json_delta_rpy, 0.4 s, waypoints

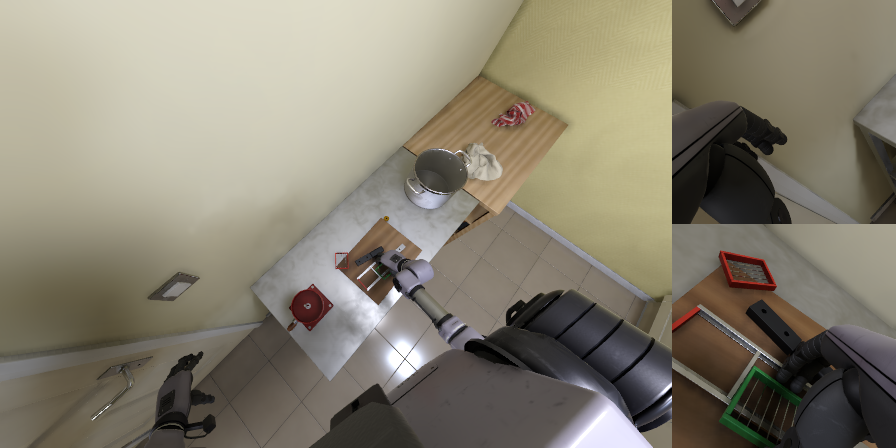R 239 -307 31, -12 -2 -99, 98 16 -12, 63, tips 15 8 124, 24 86 125, 5 86 125, -11 40 66, -27 38 59. L 255 371 280, 0 0 -100, -100 0 0, 96, tips 15 12 123, 26 -105 124, 5 -106 125, -16 -106 122, -40 -102 103. Base. Head -32 69. Camera 207 -29 1006, 31 -19 -93, -53 -85 0

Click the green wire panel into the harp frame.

{"right": {"position": {"x": -0.7, "y": -0.3, "z": -0.8}, "grip": 0.55, "thumb": {"thumb_x": 0.0, "thumb_y": 6.0, "thumb_z": 0.0}, "index": {"index_x": 0.0, "index_y": -5.0, "index_z": 0.0}, "middle": {"middle_x": 0.0, "middle_y": -5.0, "middle_z": 0.0}, "ring": {"ring_x": -0.3, "ring_y": 0.3, "ring_z": -0.5}, "little": {"little_x": -0.1, "little_y": 0.2, "little_z": 0.0}}, "left": {"position": {"x": 0.0, "y": 0.0, "z": -0.1}}, "base": {"forward": 0.1, "left": 0.1, "turn_left": 0.0}}
